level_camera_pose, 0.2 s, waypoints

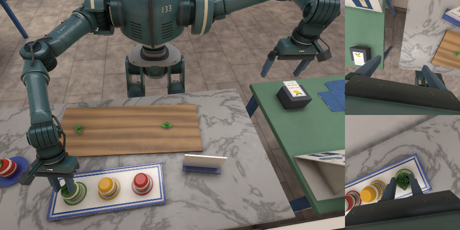R -330 632 154, -1 91 -42, -100 1 4, 34. L 391 436 497, 0 100 0, -100 0 -6, 110. Base. Camera 1585, 2 82 58, 100 -3 0
R418658288499591458400501504034 L598609374500600500400500494110 B500500500

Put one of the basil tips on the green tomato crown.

R418658288499591458400501504049
